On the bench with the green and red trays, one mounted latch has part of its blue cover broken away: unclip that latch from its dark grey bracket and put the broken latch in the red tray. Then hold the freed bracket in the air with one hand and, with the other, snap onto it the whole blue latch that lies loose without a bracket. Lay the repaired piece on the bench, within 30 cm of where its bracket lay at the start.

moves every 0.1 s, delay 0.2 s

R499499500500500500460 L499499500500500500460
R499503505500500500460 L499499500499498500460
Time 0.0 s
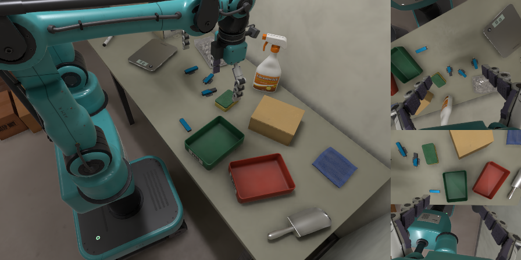C554 R520632387500600500541500409116e426555337 L482641458500600500459500591116e387555417

R498509513500500500460 L500500501497495499460
R498519526500500500460 L501503503493488499460
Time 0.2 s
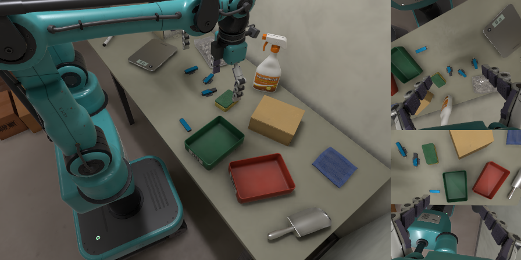C554 R520632387500600500541500409116e426555337 L482641458500600500459500591116e387555417

R498530540500500500460 L503506505489479498460
R497538551500500500463 L504510508484472497500
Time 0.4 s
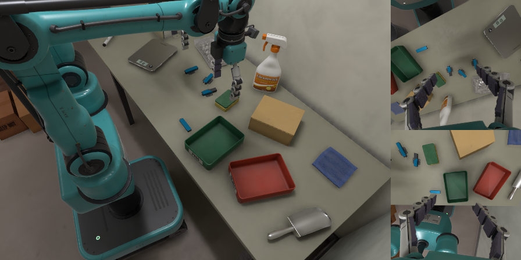C554 R520633389500600500541500409083e427555338 L483642458500600498456502590085e387555417

R497543558 L506512509481466497500
R496545561 L506512510479464497500
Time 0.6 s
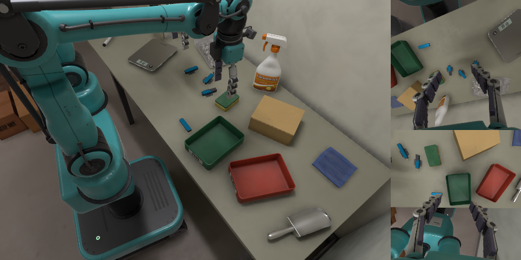C554 R520638395500600500541500409064e429555339 L483643459502600493447507584076e388555418

R496546562 L507512510478463498500
R496547562 L507512510477464498500
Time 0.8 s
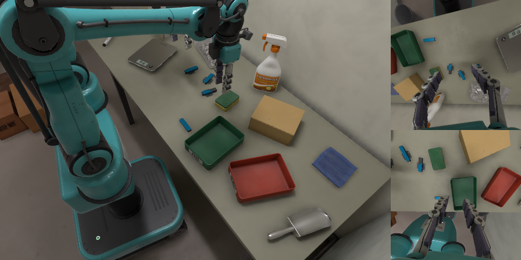C554 R519645404500600499541499409038e434555343 L484645461506598483433516572076e391555419

R496547562 L507513510476465498500
R497548561 L507513510476466499500
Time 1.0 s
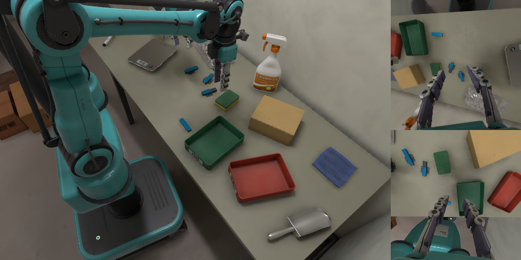C554 R519652413500600499541499409038e439556348 L485647462512596474421525555059e393555421

R497548561 L507512510476467499500
R497550560 L507512511475468499500
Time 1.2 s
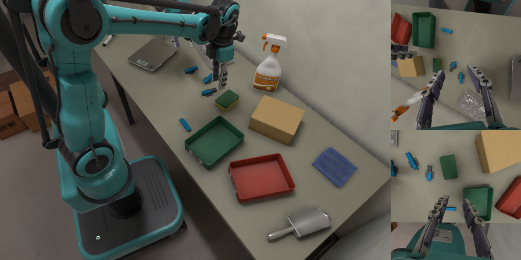C554 R518660423500600499541499409038e445558354 L486649464519592464412532536058e396555424

R497551559 L507512510474470499500
R497553555 L507512511474472499500
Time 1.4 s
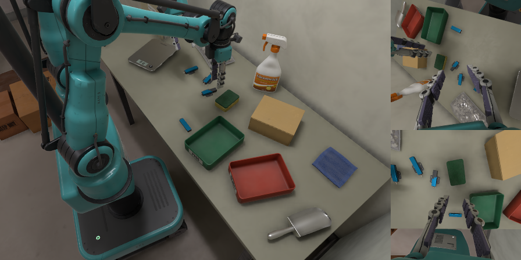C554 R518667432500600499541499409038e450562361 L488651466526586457408536516058e399556427

R497553551 L507512510474474500500
R497548541 L507512510473475500500
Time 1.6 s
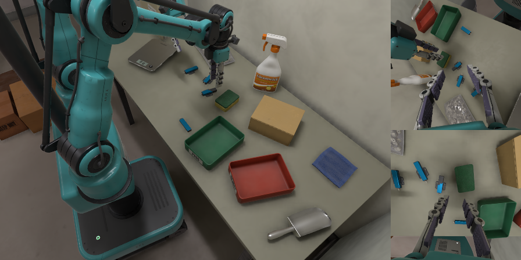C554 R517675441500600499541499409038e454566369 L489654467535580450407538496058e401556430

R498540531 L507512510473477500500
R498527520 L507511510472479500500
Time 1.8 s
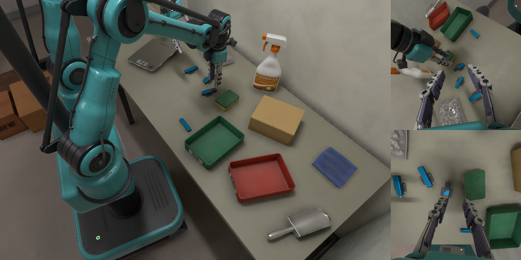C554 R517684449500600499541499409038e458571376 L490656469542572445409536478058e404558435

L506511510472481500500
L506511511472483500500
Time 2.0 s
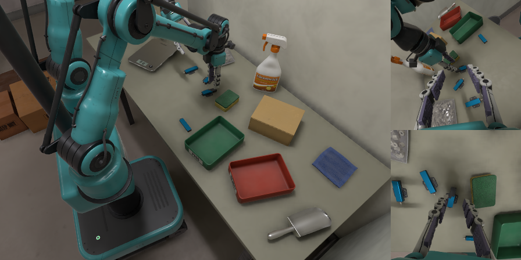C554 R516690454500600499541499409038e461575382 L491658471550564441413532461058e407559440

L506512511471485500500
L506511511472488500500
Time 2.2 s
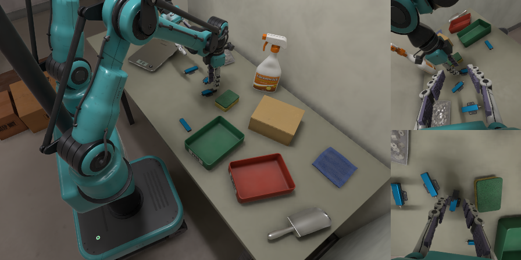C554 R516693456500600499541500409038e462578384 L492660473556554438418525448058e409562446

L506511510473490500500
L505509508478493500500
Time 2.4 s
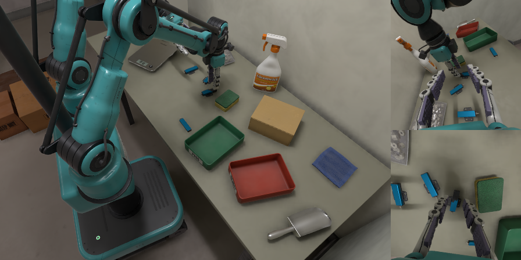C554 R516693456500600500541500409038e462578385 L493662475562544435423517439058e412565453

L503506505483495500500
L502503503
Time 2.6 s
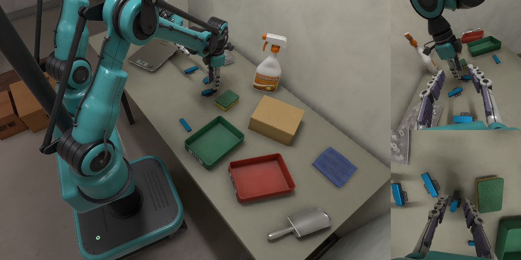C554 R516693456500600500541500409038e462578385 L494664477565534433426508433059e416570460

L501501501495499500500
hold
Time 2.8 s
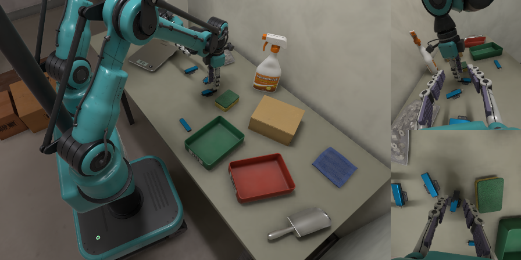C554 R516693456500600500541500409038e462578385 L495665478567528431428502430059e418574465

hold
hold
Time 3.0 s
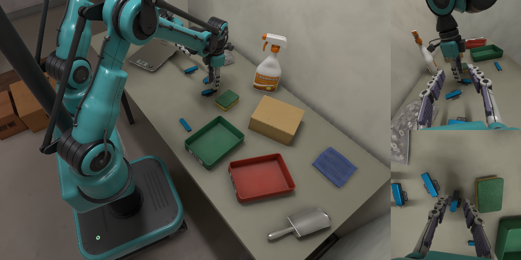C554 R516693456500600500541500409038e462578385 L495665478568526431429500430059e418575467

hold
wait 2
R499497498 L499496498
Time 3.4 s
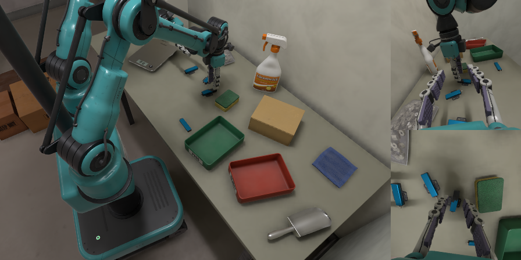C554 R516693456500600500541500409038e462578385 L495666478567526431428500430058e419576467

hold
hold
hold
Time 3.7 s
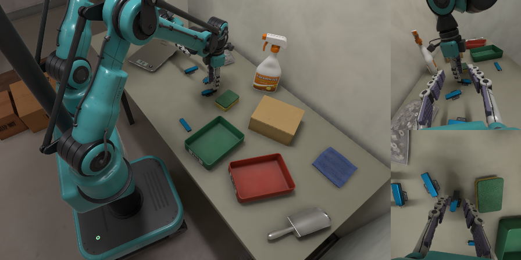C554 R516693456500600500541500409038e462578385 L495665478567526431428500430059e419576467

L500498498
hold
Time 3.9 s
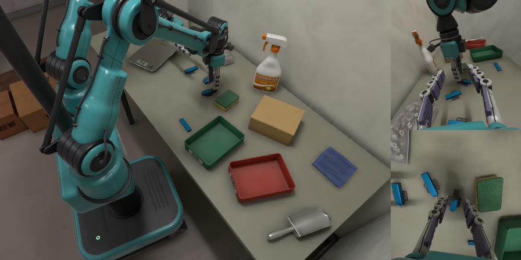C554 R516693456500600500541500409038e462578384 L495665478567526431428500430058e418575467

hold
R500505499
R501512500
R501519500
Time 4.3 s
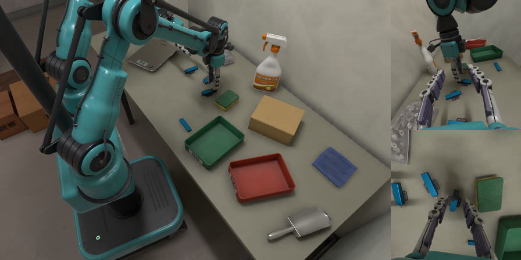C554 R516693456500600500541500409038e462578384 L495665478567526431428500430058e418575467

R501521500
R500519499
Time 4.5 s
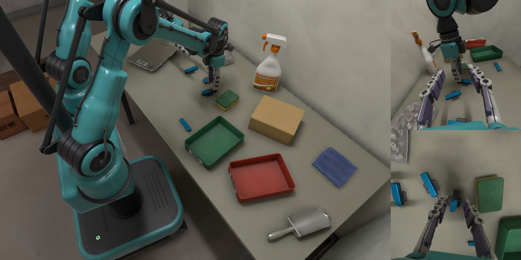C554 R516694456500600500541500409038e462578385 L495665478567526431428500430059e418575467

R500516499500500500462
R500510499
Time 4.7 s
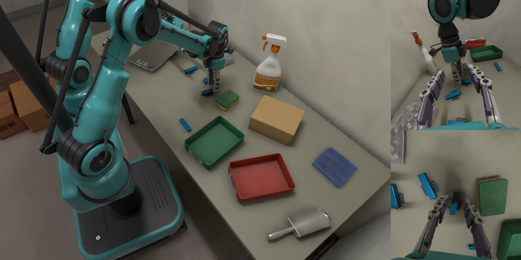C554 R516698456500600500541500409038e463580386 L495665478567526431428500430058e418575467

hold
hold
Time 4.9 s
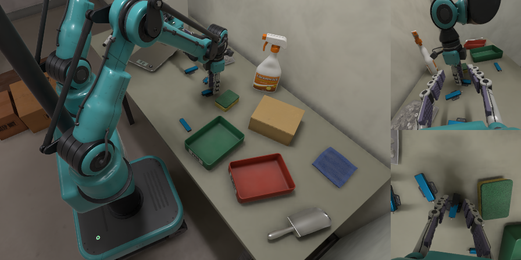C554 R516701456500600500541500409038e464581387 L495665478567526431428500430058e418575467

hold
hold
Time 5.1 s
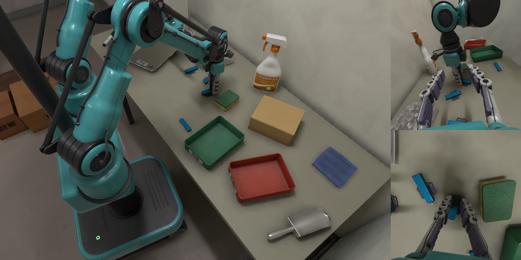C554 R517702456500600500541500409018e465582388 L495665478567526431428500430058e418575467

R500498499
R500491497 L501499496
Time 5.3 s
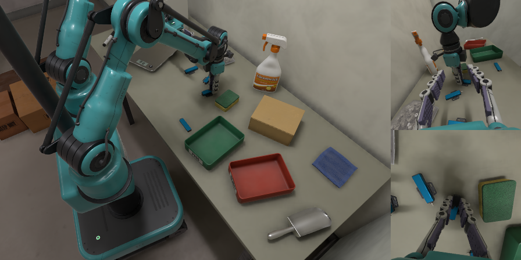C554 R517702456500600500541500409017e465582388 L495665478567526431428500430058e418575467

R500481495501501500500 L502500491500502500500
R499468489501506500500 L505502482500504500500
R499458482500515500500 L508505472500506500500
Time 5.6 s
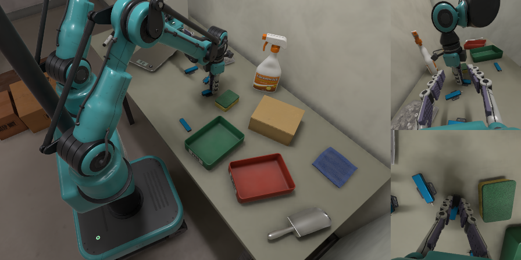C554 R517702456500600500541500409017e465582388 L495665477567526431428500430058e419575467

R500454472500531500500 L512508462500508500500
R501455464500547500500 L515510453500511500500
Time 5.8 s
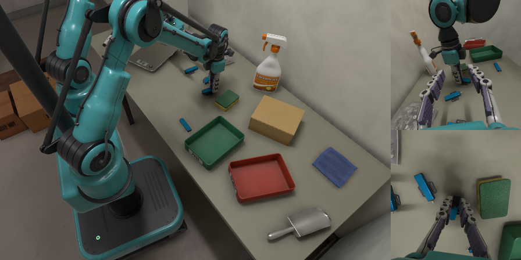C554 R517698455500600500540500408017e463580386 L496665476566526430427500431059e419575466

R501460456500561500500 L517511447500513500500
R500465451500569500500 L517512443500514500500
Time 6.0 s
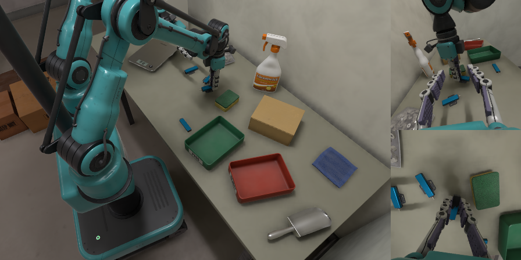C554 R517691452500600500529500404017e461576382 L497667471564526427425500434058e422576466

R500470447500573500500 L517512442500514500500
R500474445500574500500 L517512444500514500500
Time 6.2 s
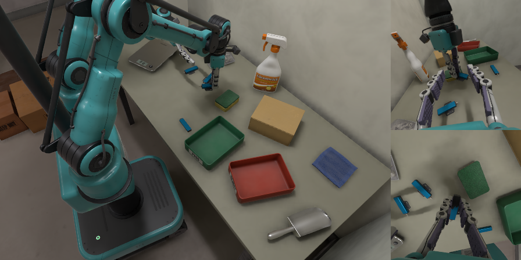C554 R517685446500600500501500400017e459571376 L500669463559526424421500439058e425577465

R501477445499569500500 L515511450500513500500
R501479447499559500500 L513509457500511500500
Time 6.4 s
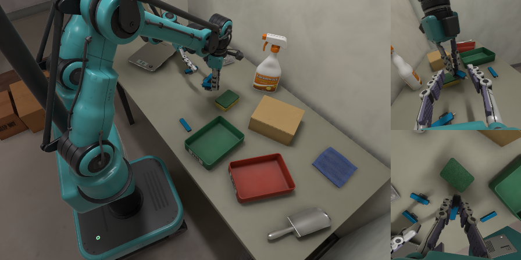C554 R517680438500600500464500407017e456567370 L503671455553526419417500445059e430579463

R500483455499542500500 L509506467500509500500
R499487465500526500500 L506504477
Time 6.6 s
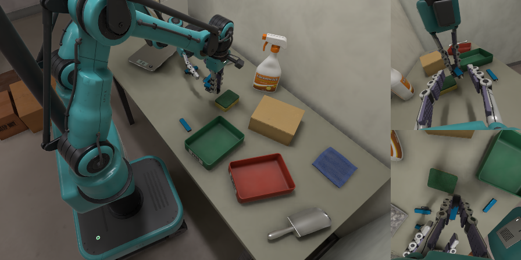C554 R518677430500600501432501427017e453564365 L506673447547526416413500451059e434580461

R499491477500513500500
L502500494
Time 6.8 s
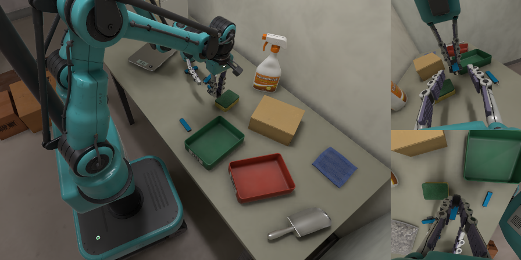C554 R518674423500600500414500448017e451561360 L508674441543526413410499456059e437582459

L501499497501501499500
hold
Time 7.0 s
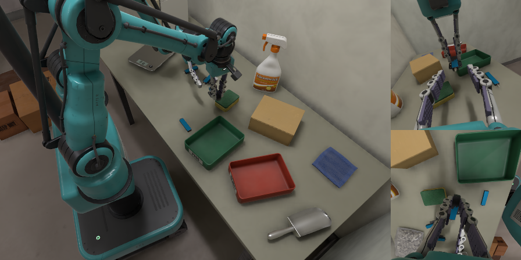C554 R518672418500600500410500457017e449560357 L509675438541526412409499458059e439582459

hold
L499498499500500500500
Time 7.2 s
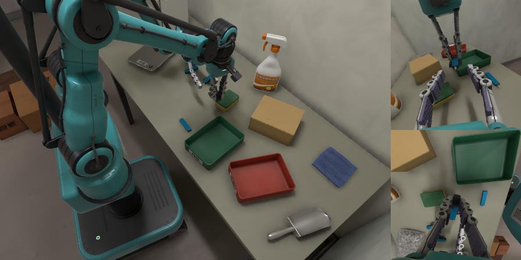C554 R518672417500600500409500458017e449560357 L509675438540526412409500458058e439582458

L499499498
L502500492
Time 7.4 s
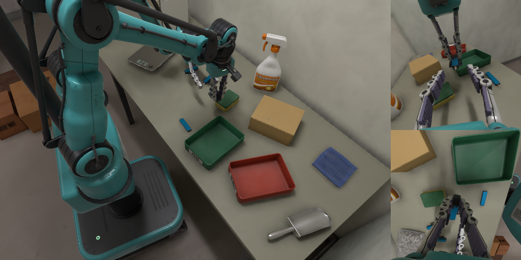C554 R518672417500600500409500458017e449560357 L509675438540526412409500459059e439582458

L506503484
L510505474
L512507468500501500500
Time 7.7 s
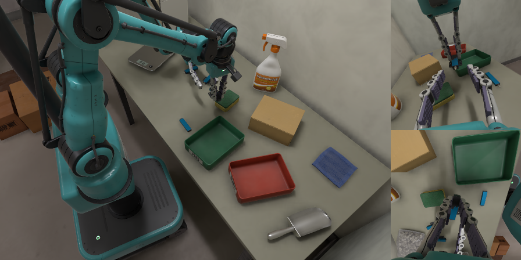C554 R518672417500600500409500458017e449560357 L509675437540526412409500459058e439582458

L512507469
L509505475
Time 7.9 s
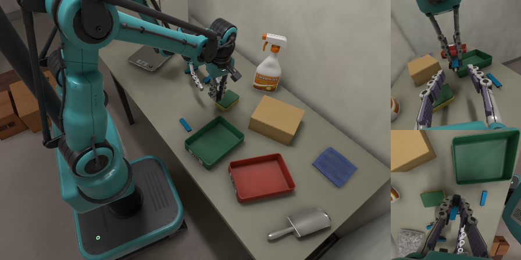C554 R518672417500600500409500458017e449560357 L511676434540526412409500459058e441583457

L506503485
hold
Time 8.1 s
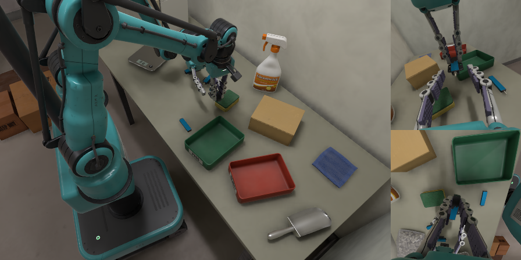C554 R518672417500600500409500458017e449560357 L513677429539526412409500459059e443584455

hold
L500499498501500500460
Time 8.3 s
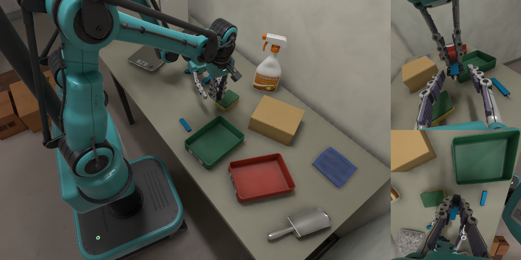C554 R518672417500600500409500458017e449560357 L514678426539526412409500459059e444584454

L499498499501500500460
L499498499500500500460
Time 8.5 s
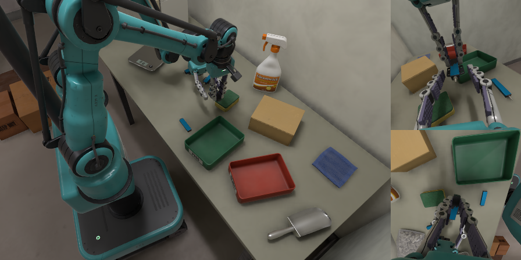C554 R518672417500600500409500458017e449560357 L514678426539526412409500459059e445584454

L499498499500500500460
L499499499500500500490
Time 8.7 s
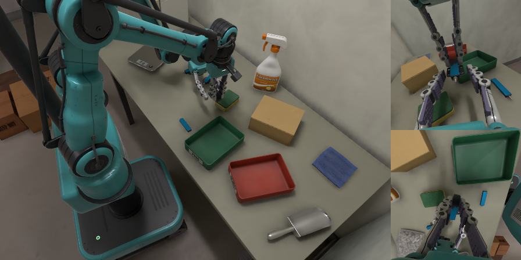C554 R518672417500600500409500458017e449560357 L514678425539526412409500459047e445584453

L499499499500500500490
R500498499500501499500 L499499499500500500490
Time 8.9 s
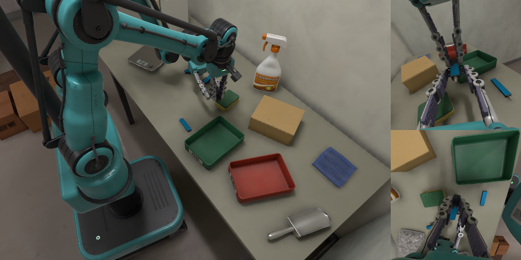C554 R518672417500600500409500458017e449560357 L514678425539526412409500459040e445584453

R499496499503501494500
R498493499505500488500
R497488498506500487500
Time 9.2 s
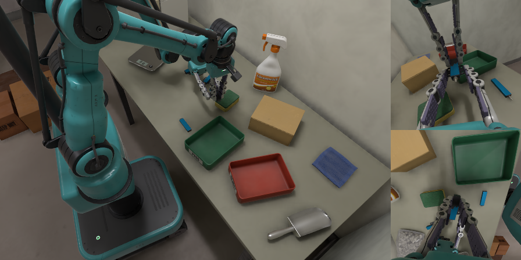C554 R518672417500600500409500458017e449560357 L514678425539526412409500459040e445584453

R497484499
R500481500500500501500
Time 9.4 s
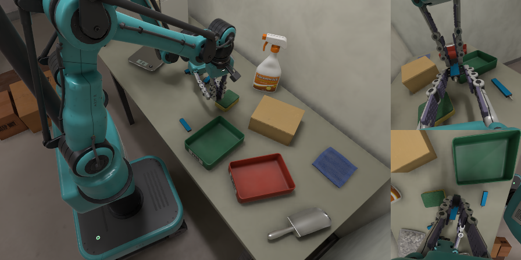C554 R518672417503600501409504459017e447559356 L515678425539526412409501459040e445584453

R502479501497500510500
R502484500495500512500
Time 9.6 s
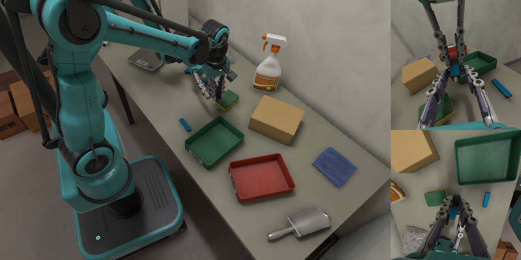C554 R517671417510599504409510459017e444558353 L514677425540524412409501459040e445584453

R501489500
R500493499
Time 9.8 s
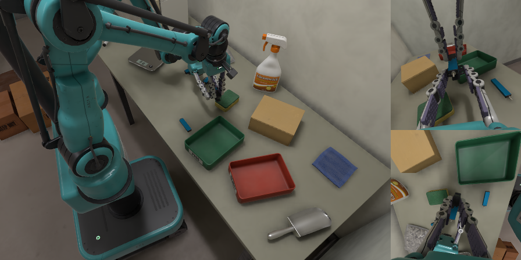C554 R518667417507600503409508459017e443558353 L514678425539526412409500459040e445584453

hold
hold
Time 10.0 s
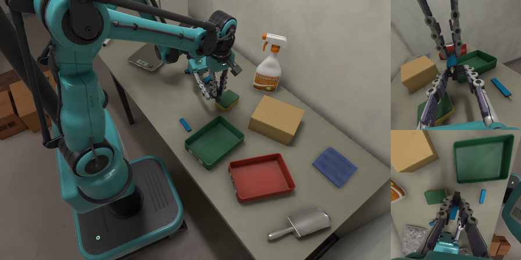C554 R518666417501600500409501459017e446559354 L515679425539526412409500459040e445584453

hold
hold
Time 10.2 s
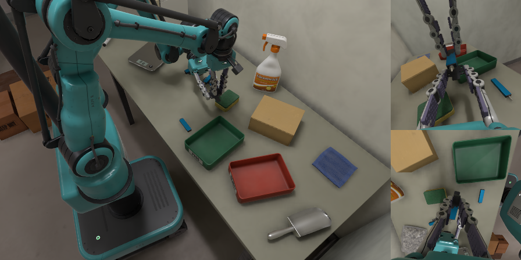C554 R518665417500600500409500459017e446559354 L514678425539526412409500459040e445584453

hold
R503498491
R508498481
